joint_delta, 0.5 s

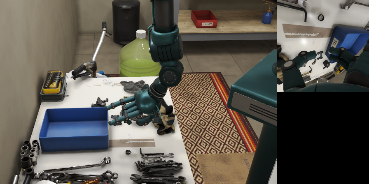R joints -28 69 126 -5 -44 -32, 455 258 90, 40 28 -87, 43 78 45, 29, tips 0 -25 129, 35 102 129, 12 22 131, -12 22 131, -35 102 129. Camera -142 942 824, 54 -64 -55, -76 -65 2

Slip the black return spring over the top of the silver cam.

R433530517540382396501t500500500i500500500m500500500r500500500l500499501
